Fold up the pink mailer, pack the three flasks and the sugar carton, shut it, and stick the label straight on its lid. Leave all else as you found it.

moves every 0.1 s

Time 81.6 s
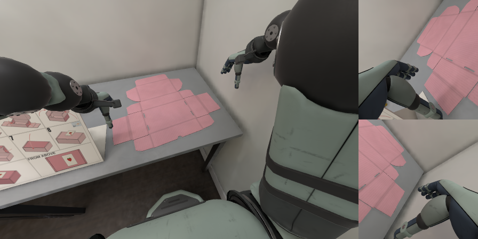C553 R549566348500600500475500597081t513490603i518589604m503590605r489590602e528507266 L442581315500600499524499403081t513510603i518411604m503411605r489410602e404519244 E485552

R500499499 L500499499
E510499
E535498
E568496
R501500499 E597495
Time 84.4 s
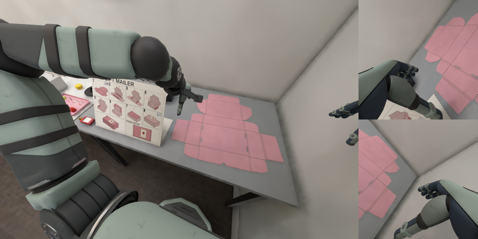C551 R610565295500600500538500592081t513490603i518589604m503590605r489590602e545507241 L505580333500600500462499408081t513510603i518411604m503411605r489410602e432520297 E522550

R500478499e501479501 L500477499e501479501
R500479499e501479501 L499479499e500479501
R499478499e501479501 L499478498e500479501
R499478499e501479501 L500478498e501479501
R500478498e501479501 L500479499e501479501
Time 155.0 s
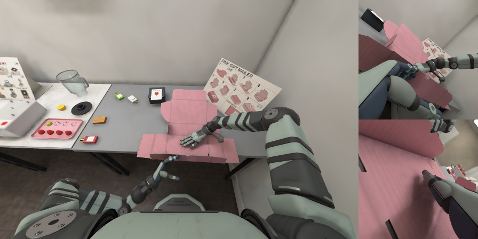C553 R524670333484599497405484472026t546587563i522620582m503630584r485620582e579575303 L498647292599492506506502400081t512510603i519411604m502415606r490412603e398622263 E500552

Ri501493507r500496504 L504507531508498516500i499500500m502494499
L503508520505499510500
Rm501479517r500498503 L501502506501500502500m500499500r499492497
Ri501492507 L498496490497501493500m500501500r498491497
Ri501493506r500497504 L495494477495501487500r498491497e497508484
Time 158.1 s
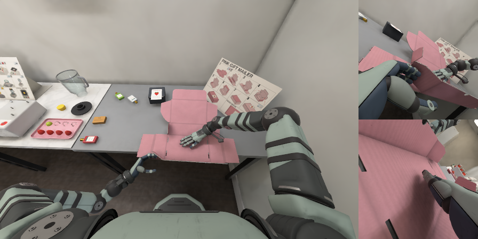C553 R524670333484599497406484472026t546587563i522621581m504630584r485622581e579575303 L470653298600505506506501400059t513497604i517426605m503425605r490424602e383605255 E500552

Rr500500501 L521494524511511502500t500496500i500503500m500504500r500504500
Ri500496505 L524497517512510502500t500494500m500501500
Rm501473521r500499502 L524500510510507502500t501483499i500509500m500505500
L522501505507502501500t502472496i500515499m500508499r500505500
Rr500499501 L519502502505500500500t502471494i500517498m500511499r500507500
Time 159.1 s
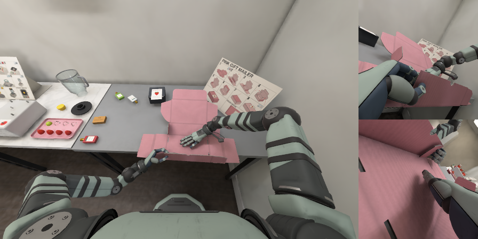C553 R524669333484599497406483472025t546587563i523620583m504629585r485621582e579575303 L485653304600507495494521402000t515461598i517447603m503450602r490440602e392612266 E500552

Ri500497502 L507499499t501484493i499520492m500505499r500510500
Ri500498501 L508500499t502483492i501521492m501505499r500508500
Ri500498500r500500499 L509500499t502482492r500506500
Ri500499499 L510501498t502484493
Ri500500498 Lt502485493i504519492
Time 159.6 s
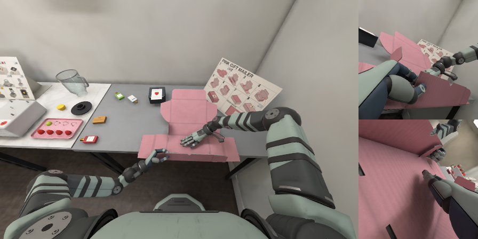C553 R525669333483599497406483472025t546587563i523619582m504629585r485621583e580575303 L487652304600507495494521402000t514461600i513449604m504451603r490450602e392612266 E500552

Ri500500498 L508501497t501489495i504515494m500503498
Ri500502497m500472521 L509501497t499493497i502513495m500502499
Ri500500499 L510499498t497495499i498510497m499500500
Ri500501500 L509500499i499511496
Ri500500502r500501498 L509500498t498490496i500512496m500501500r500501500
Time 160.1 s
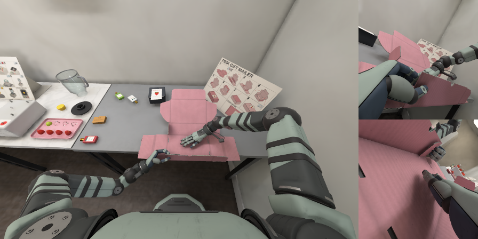C553 R525670333483599497406483472026t546587563i523621579m504629585r485621583e580575303 L488652304600507495494521402002t515466602i517452603m503452602r490451602e393613266 E500552

Ri500501500r500501498 L509501498t499488495i500509497m500501500r500502500
Ri500500502r500501498 Lt499488496i500507499m500501501
Rm499472521r500501497 L506501499t499495498i500503499r500501500
Rr500501497 L501500501t500501500i500500499m500499500r500499500
Ri500499500r500501497 L497500503i500500499r500498500
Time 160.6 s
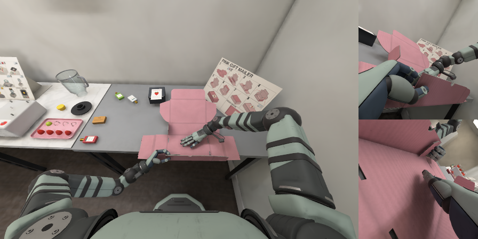C553 R524670333483598497406483472026t546587563i523621581m503629585r485622582e579575303 L487652304600507495493521402004t515468603i518451603m503452603r490452602e392613266 E500552

Ri499497502m500471521r500501496 L493499505t500499500i500501500m500500499r500499500
Ri500497503 L489499505501500500500i500501500m500499499r500499500
Rr500503495 L484499504503500500500t499497499i500501500m500499500r500498500
Ri500499500r500500501 L481500503504500500500t499499498i500497499m500495500r500495500
Rr500500501 L481500504505499499500t499503499i500493501m500493502r500494500
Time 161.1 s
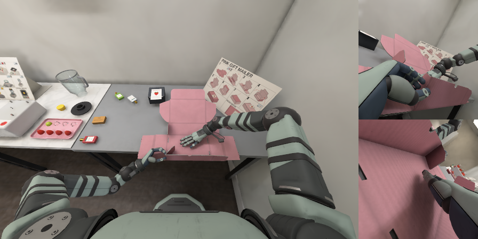C553 R524670333483599497406483472026t546587563i522621581m503629585r485624579e579575303 L481652306600507495493525403010t514472603i518449603m503449602r490448602e390611266 E500552

Rr500497504 L471499503506499499500t499502499i500494501m500495502
Ri500501500 L456499502508500499500t499507501i500493502m500493502r500492500
Ri500501499 L451501496501502498500t499510501i500491501m500491501r500490500
Ri500500501 L458504488491503497500t499514502i500488501m500488501r500489500
L467506483483503497500t499514501i500487500m500487501r500488500
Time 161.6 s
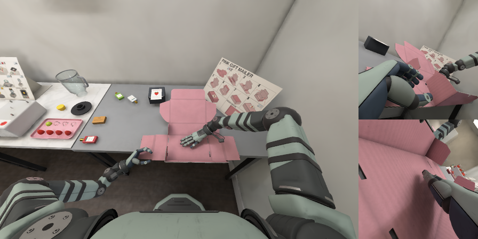C553 R524670333483599497406483472026t546587563i522622580m503629585r485622581e579575303 L460653303600504492492523403036t513484604i518435605m503436605r489435602e385606259 E500552

L472506482481504497500t500514501i500487500m500487501r500489500
Ri500499501m501470521 L473507482480504497500t500513500i500487500m500487500r500488500
L474507482481504497500t500513500i500488500m500488500r500489500
L474507481481504497500t500512500i500491500m500488500r500489500
L475507482481503497500t500512499i500490499m500489500r500489500
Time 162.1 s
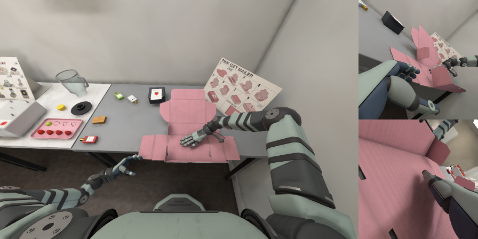C553 R524670333483599497406483472026t546587563i522621581m503629585r485622581e579575303 L446656293599494485485489402075t513504605i518416605m503416606r490418603e379599252 E500552

Ri500499501m501471521 L481506487485502498500t500509499m500492500r500490499
L491503494
Lr500498500
Rm501472521
hold
L504513499500499500500e505513500
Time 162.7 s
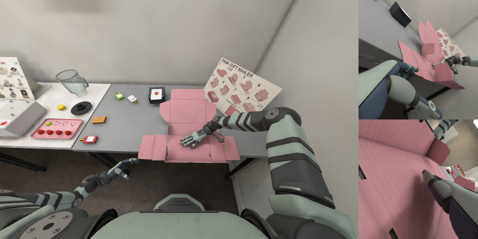C553 R524670333483599497406483472026t546587563i522621581m504629585r485622581e579575303 L442657291599492485484479404081t513511603i518411604m503410606r490410602e378597249 E500552

Rr500499501 L509533498500496500500
Rr501499502 L510534505500496500500
Ri500498502 L507516518500497500500
L501496523502500502500
Rr500499501 L499485517506504505500
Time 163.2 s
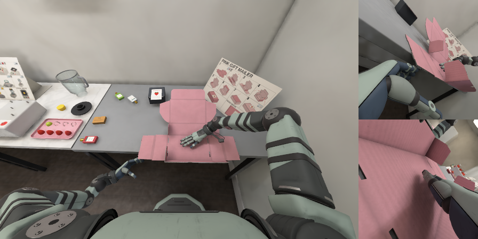C553 R524670333483599497406483472026t546587563i523621581m504629585r485622582e579575303 L446667296599493489488480403081t513511603i518411604m503410606r490410602e383608253 E500552

Rr500500499 L498480510510507508500
Ri500498503r500500499 L499478506513508510500t500498501i500503501
Rr500499501 L500478505514508510500r500503500
L502480504513508510500t500493502i500505501m500502500
Ri500498502r500500501 L503482504513509510500t500489503i500507502m500503500
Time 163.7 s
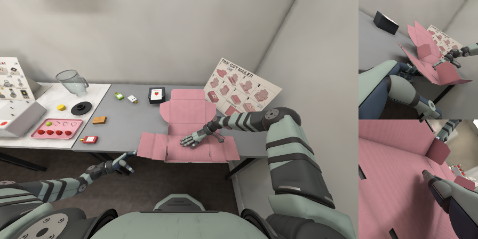C553 R524670333483599497406483472026t546587563i523621581m504629585r485622581e579575303 L446657299596513476476499403081t512508604i517414605m503411606r490412603e378594254 E500552

L503484505513510511500t500485503i500509502m500505500r500503500
L504485506512510511500t501476502i500514502m500508500r500504500
Rm500472521r500499501 L505485506512510510500t501467498i500520501m500511500
Rr500498501 L506486506513510509500t501474497i500516500
L507486506514510509500t499518498i501491498m500501500r500505500
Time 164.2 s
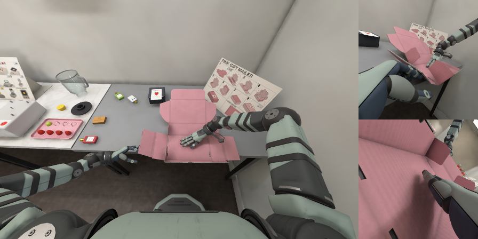C553 R524670333483599497406483472026t546587563i523621581m504629585r485622582e579575303 L447650302587535466460513409038t513477606i516432607m503421605r490417603e376584254 E500552

Rr500499500 L509486507514509509500t499518499i502495497m500508500r500513500
Ri499498502r500499501 L509486507514509510500t499520499i502490497m500504500r500509500
L510486508513510510500t500510498i502492497m500500499r500502500
L511486508511511511500i501490499m500497500r500499500
L512487509511511511500i500492499m500497500r500497500
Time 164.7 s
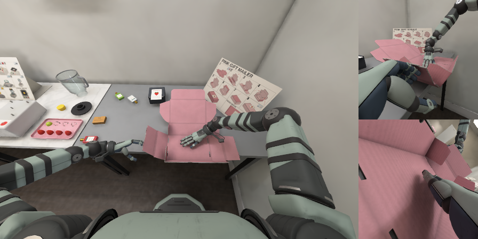C553 R524670333483599497406483472026t546587563i522621581m503629585r485621581e579575303 L451644305573558464441525423057t512495605i518425604m503426605r490425603e376579256 E500552

Ri500498503r500499502 L512487508511511511500i500495500
L513488508511511510500e504493513
L514489508512510509500t500498500i500500501
Rr500500501 L515489507513511509500i500504501m500502500r500502500
Ri500497503 L516489507513511509500i500505501
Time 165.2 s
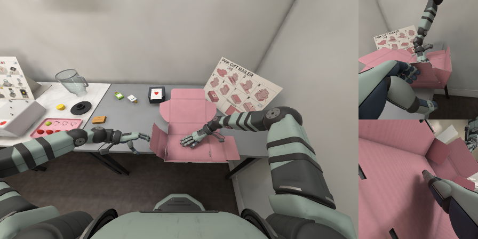C553 R524669333483599497406483472026t546587563i522621581m504629585r485622582e579574302 L458637310551579466421527444061t513497604i518422605m503424605r490424603e378573262 E500552

L517490507513511509500
Rr500500499 L517491507512512508500t500499500i500502500r500499500
Ri500498502r500499500 L517492506511512508500i500501500m500501500r500501500
Rr500500499 L517493506512512508500r500499500
Rr500499501 L518494505513512507500t500499500r500502500
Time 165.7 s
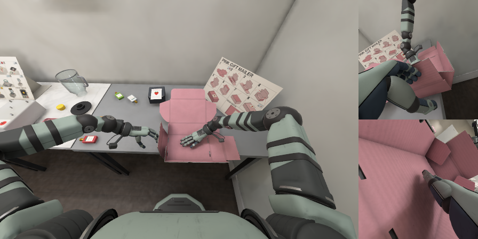C553 R524669333483599497406483472026t546587563i522621581m504629585r485622581e579574302 L466633314532592477408524469056t513495604i518427605m503427605r490425603e384565272 E500552

L517495505513512506500
Rr500500501 L516497504513512504500
Rr500499501 L515499504514512503500m501499500
Rr500499501 L517501504513511503500e512496515
L520502503511509505500e516495518
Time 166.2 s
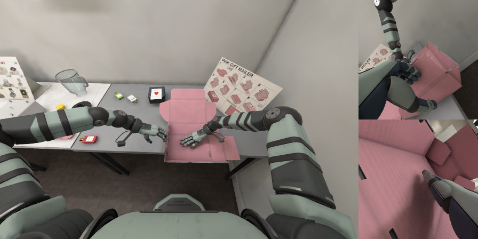C553 R524669332483599497406483472026t546587563i522621581m504629585r485622582e579575302 L475632316521598495402521495055t513495604i518427605m504427605r490427603e391561280 E500552

L517502502507506504500
L509501501
L502500500
L499500500500500500500
hold
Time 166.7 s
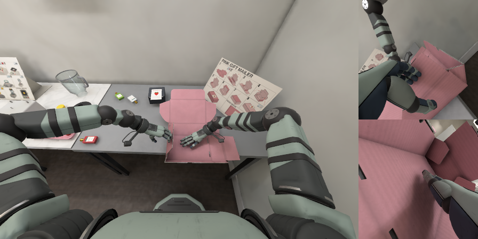C553 R524670332483599497406483472026t546587563i522621581m504629585r485622582e579575302 L479633317517598500402517502055t513495604i518427605m504428605r490427603e394560284 E500552

L486499500
L464496501t500499500r500499500
Rm501472521 L448499501m499500500r500503500
Rr500499502 L443506501500500501500t500490500i500505500m499503500
L444509501499500503500t501480498i499511499m500506499
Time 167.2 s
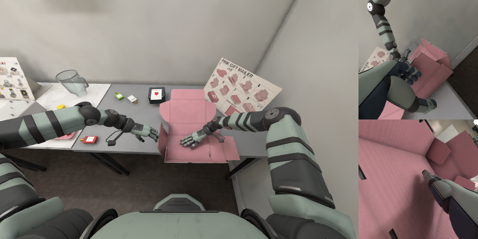C553 R524670333483599497406483472026t546587563i522621581m504629585r485622582e579575303 L464632318517598500402517502054t513494604i518427605m504427605r490428603e386560274 E500552

L444507501499500505500t502471495i499517499m500509499r500505500e485503478
Rr500498502 L454493500500500505500t502473493i499517497m500511498r500507500
Ri500497503r501497503 L470474500500500504500t502474490i500518496m500513498
L494462500t498516504i501494501m500501501
Rr500499500 L520460500
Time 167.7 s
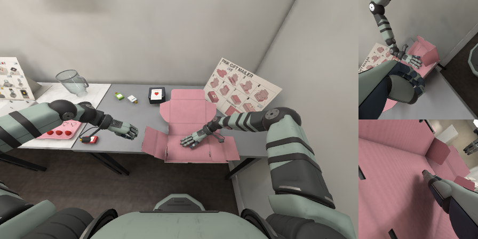C553 R524670333483599497406483472025t546587563i523620581m504629585r485621582e579575303 L441628318511599500401511502000t515459597i517450602m503442603r490436603e382558264 E500552

L539470500
L551484500
R495504499500498490500r500499502 L555495501499498504500t500504500m500499500
R486489502501495490500r500499502 L555499503499495509500
R484483503501494491500i500499501r500501500 L553499505499494513500e541479539
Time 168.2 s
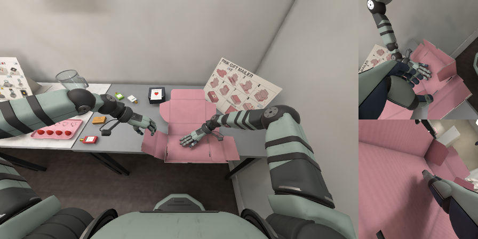C553 R522667333485599496406485468020t546587563i522618584m506620594r485621583e576572303 L467617318503600499400503499035t512484604i518437605m503437605r490436603e391549276 E500552

R491488500i500502498m498480512 L552499504499493514500
R507494499m497492505 L553500504500493513500
R527498499i500502498m497499501r500501499 L554501504500494513500
R542499498m497502499r500501498 L551511504500494512500
R547500498m498502499 L545523504500495510500
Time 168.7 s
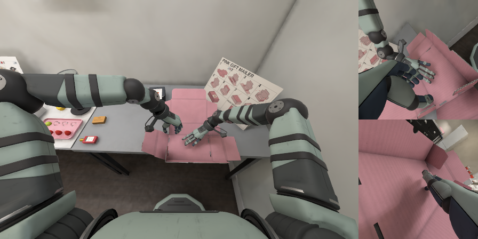C553 R529663332491600496407490466016t546587563i523620582m503610602r485622582e578566301 L494619320479598497403479487035t512484604i518437605m503437605r490436603e422538293 E500552

R547500499m499504498 L533535505500497506500e544518524
R546499499m500505497r500501499 L521544505
R533499499m501508494r500501499 L510548503
R515499498m501512489 L502549501
Rm501512489r500502498 L499548499
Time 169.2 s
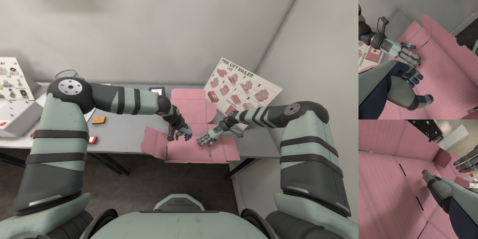C553 R548663332492600497406491466021t546587563i523620582m503620595r485622582e586565298 L504641322474596496405473485035t512484604i518437605m503437605r490436603e437551302 E500552

Rm501509491 L498547499
L498538499
L499525499
L499516499e501516503
L498514498
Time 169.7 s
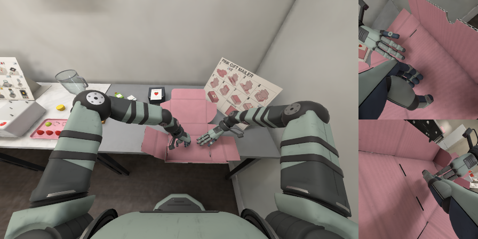C553 R548663332492600497406491466025t546587563i523620581m504629586r485622581e586565298 L504659322474596496405474485035t512484604i518437605m503437605r490436603e440562305 E500552

L498510499
hold
Li500497501
Li500496501m500497501
Li500495501
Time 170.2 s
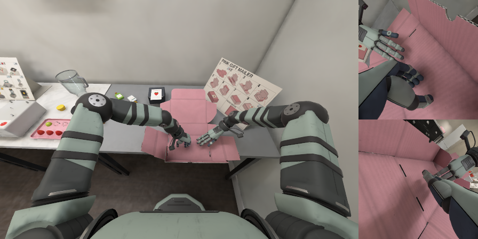C553 R548663332492600497406491466025t546587563i523620582m504629586r485622581e586566298 L504660323476597496404475485032t512484604i518440604m503439604r490436603e440564306 E500552

Li499494502
Li499493502m500496501
R498499500
Li500492501m500496501
Li500491501
hold
Li500490501m500496501
R503496498
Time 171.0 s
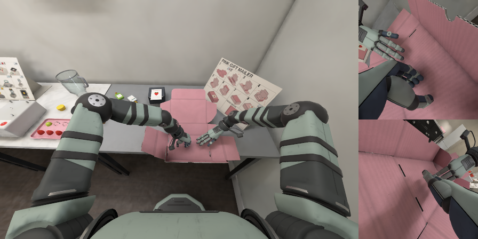C553 R548663333492600497406491466025t546587563i523620581m504629586r485622581e586566299 L504660323476597496404476485034t512484604i518440605m504437605r490436603e440564306 E500552

R516481496 Li500489501m500496502
R528467493499501501500 Lm499496502
R533463488496505504500e530480477 Li499488501
R532467484491510507500
R525476482486516510500 Li499488501
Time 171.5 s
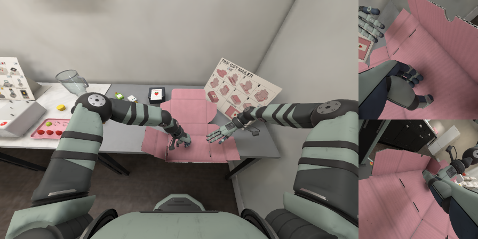C553 R561648328486599492405484473025t546587563i523620581m504629586r485622581e598557289 L504660323476597497404476485034t512484604i517439605m503437605r490436603e440564307 E500552

R519484480482519513500 Li500487501
R513491480481521514500
R510496480481521514500 Li500486501
R507498480481521514500
R507499481481521514500
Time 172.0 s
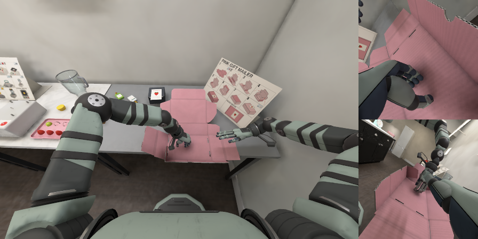C553 R567643318459587473409461514025t546587563i523620581m504629586r485622581e615568273 L504660323476597497404475485034t512484604i517439605m503436605r490436603e439564307 E500552

R506500481482521514500 Li500485501m500497502
R505502480482522514500
R505502480481522514500 Li501484501
R505502479481521515500
R504501479482521515500
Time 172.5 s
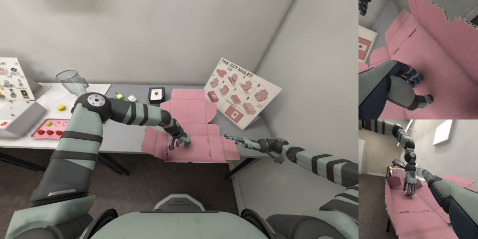C553 R570643306424558471439453564025t546587563i523620581m504629586r485622581e624580253 L504660323476597497404476485035t512484604i518438605m504436605r490436603e439564307 E500552

R504501479482522514500 Li500484500
R504501479481521514500 Li500483500
R504502479481521514500
R504502478481521514500
R503501478482521514500 Li500483500
